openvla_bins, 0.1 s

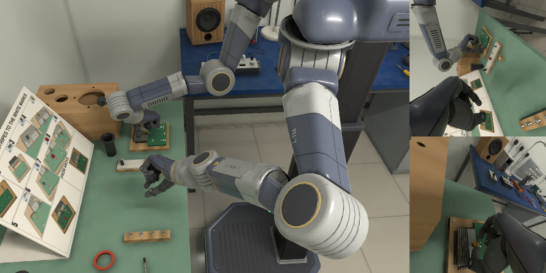R -211 -14 1209, 0 72 69, 46 -61 64, 9, tips 18 29 106, 18 64 108, 7 43 70, -10 41 60, -22 41 55. L -145 134 875, -67 64 38, 24 67 -71, 4, tips 15 -33 125, 16 -60 125, 6 -44 74, -10 -40 66, -21 -39 59. Base. Camera 855, 1 -72 -69

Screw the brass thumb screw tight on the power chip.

127 128 129 128 106 109 23 128 128 128 128 128 128 128 128 128 128 128 130 128 128 128 128 128 128 128 128 128 11 128 128 128 128 128 128 128 128 128 128 128 128 128 128 128 128 128 128
